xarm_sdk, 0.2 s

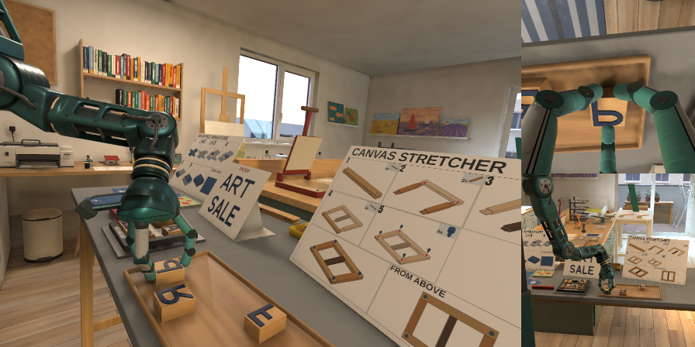R 477 -41 31, 6 4 -100, -3 100 4, 41, tips 0 -16 152, 14 8 153, -47 27 153. Base. Camera 635 -498 271, 4 99 -14, 100 -3 7
arm.set_servo_cartesian([476.7, -41.3, 30.6, 177.8, 3.4, -178.6])
arm.set_gripper_position(237)
arm.move_thumb(0.0, -16.2, 152.3)
arm.move_index(14.0, 8.1, 152.5)
arm.move_middle(-47.0, 27.1, 152.9)
base.move(0.0, 0.0, 0.0)

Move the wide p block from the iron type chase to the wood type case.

arm.set_servo_cartesian([476.5, -41.4, 30.5, 177.8, 3.4, -178.6])
arm.set_gripper_position(282)
arm.move_thumb(0.0, -15.2, 153.3)
arm.move_index(13.0, 8.1, 152.5)
arm.move_middle(-60.0, 35.1, 151.9)
base.move(-0.2, 0.0, 0.0)
